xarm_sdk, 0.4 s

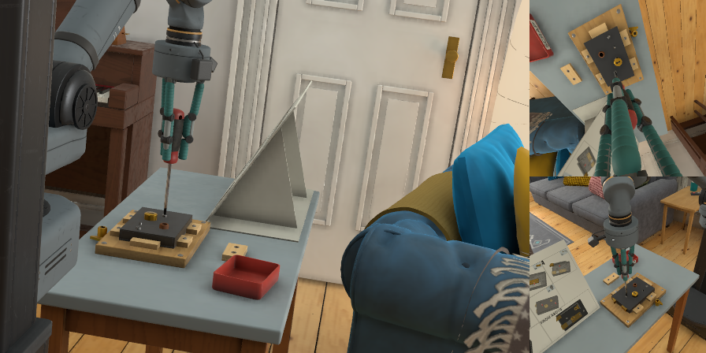R 660 -90 166, -1 1 -100, -32 95 1, 28. Camera -883 -416 529, 97 9 -24, 13 -98 12
arm.set_servo_cartesian([659.9, -90.0, 166.0, 179.6, -0.2, -161.0])
arm.set_gripper_position(188)

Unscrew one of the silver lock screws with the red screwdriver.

arm.set_servo_cartesian([662.0, -90.9, 162.0, 179.6, 0.1, -105.7])
arm.set_gripper_position(1)
